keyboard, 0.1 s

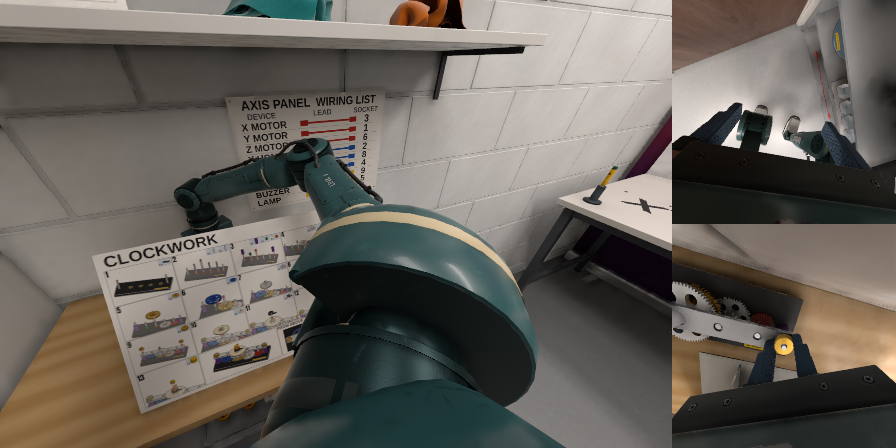R -324 457 484, 1 100 1, 64 -1 77, 24. L -284 650 -115, -8 99 8, 18 -7 98, 110. Base. Head -72 34. Camera 1314, 0 57 82, 100 0 0

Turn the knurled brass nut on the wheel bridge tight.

R> s1 e11 x24
